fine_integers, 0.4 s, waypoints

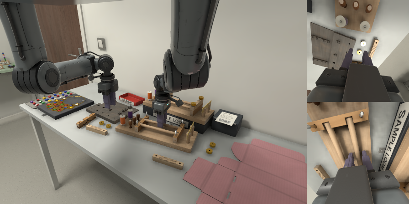R 447 56 53, 0 0 -100, 98 19 0, 28. L 344 301 123, 0 0 -100, -98 -19 0, 32. Base. Camera -168 -340 503, 73 53 -42, 59 -81 1
44721,5572,5320,19930,24267,9,2753,34422,30112,12343,-24265,19937,35,3200,0,0,0

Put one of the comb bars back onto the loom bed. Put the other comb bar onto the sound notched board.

43710,4809,10798,19931,24268,28,2753,32739,30397,11667,-24265,19939,34,3200,-1,14,2
